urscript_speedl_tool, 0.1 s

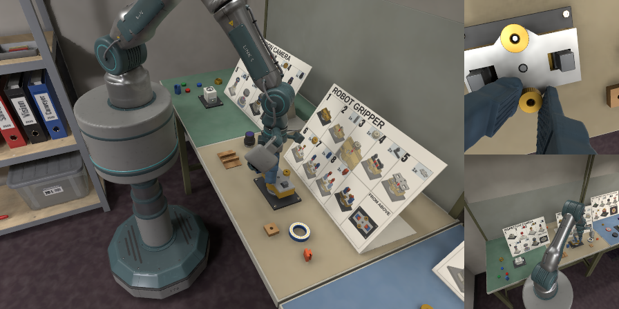R 113 631 659, -2 99 -14, -9 -14 -99, 21. Base. Camera 706, 0 63 77, 100 0 0

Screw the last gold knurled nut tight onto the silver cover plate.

speedl(in_tool([0.000, 0.000, 0.000, 0.00, 0.00, 0.00]), a=5)
rq_move(154)
set_base([0.000, 0.000, 0.00])
